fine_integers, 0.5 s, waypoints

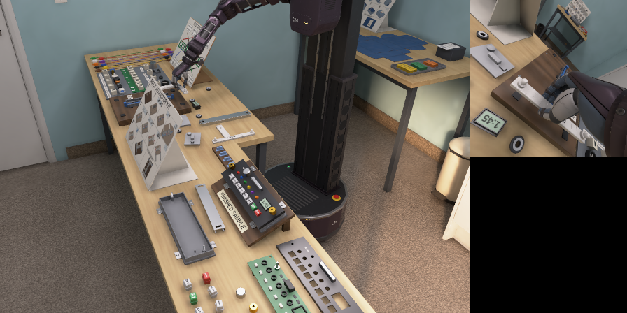R 504 -405 863, -1 1 -100, 98 -20 -1, 17, tips 12 23 104, 20 53 105, 5 53 105, -8 33 49, -17 32 45. Base. Camera 1462 1251 1707, -51 -66 -55, -79 62 0
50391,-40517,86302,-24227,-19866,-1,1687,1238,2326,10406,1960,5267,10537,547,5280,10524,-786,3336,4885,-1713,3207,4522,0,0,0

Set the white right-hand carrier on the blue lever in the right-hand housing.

51149,-41266,83714,-24858,-19206,10,229,1408,4173,9774,1865,4329,10237,490,4398,10146,-795,3342,4857,-1723,3271,4467,8,-13,0
